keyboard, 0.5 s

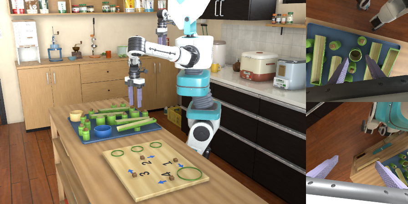R 64 282 2174, 0 100 0, -24 0 -97, 128. L -114 546 1750, 0 100 0, 73 0 -68, 59. Base. Camera 656, 0 29 96, 100 1 0

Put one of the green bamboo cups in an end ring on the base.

L> a3 f52 w4 e1
